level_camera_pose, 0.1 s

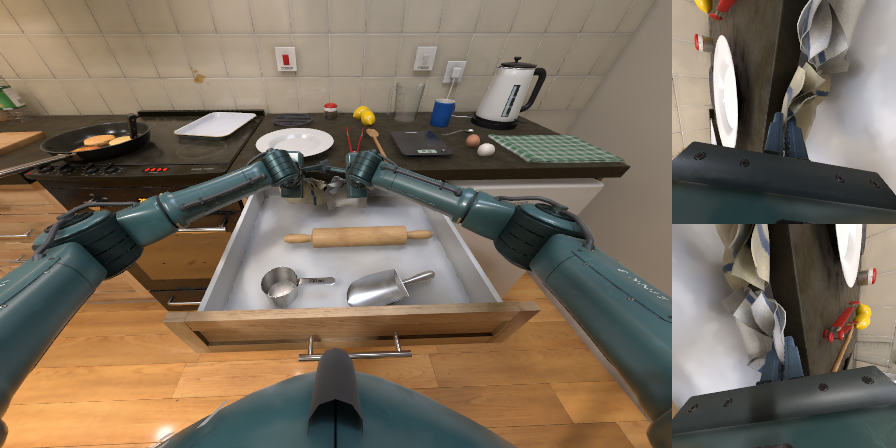R 44 345 592, -9 59 80, -5 -81 59, 4. L -104 336 581, 4 58 81, -2 81 -58, 4. Base. Head 0 41. Camera 475, 0 66 75, 100 0 0
R511586398491559580495419559004 L474584395504558581498581442004 B500500500 E500500

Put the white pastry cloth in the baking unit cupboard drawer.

R511588398491559581495419558000 L474586395504558581498581442002 E501500
